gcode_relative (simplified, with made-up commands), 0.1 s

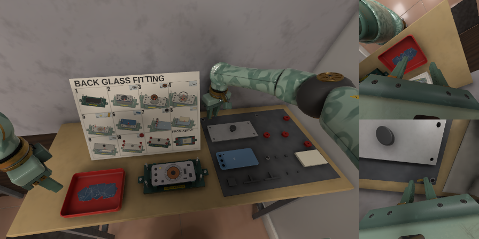R 610 -213 36, 0 1 -100, -36 93 1, 24. L 346 317 128, -1 0 -100, 71 71 -1, 56. Base. Head -7 49. Camera 153 -9 547, 66 -8 -75, -12 -99 0

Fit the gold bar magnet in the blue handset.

T1 G91 G1 X0.4 Y0.8 Z-8.6 A0.0 B0.0 C-2.5 S21.4
